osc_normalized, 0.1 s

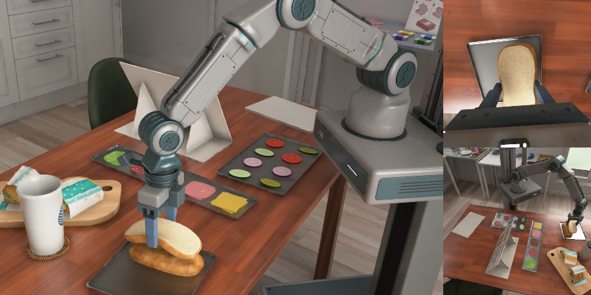R 624 217 93, 0 1 -100, -56 -83 -1, 68. Base. Camera 700 1059 717, -20 -87 -45, -98 20 5

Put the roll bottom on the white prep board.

[-0.093, -0.132, 0.007, 0.002, -0.003, -0.014, -0.24, 0.000, 0.000, 0.000]
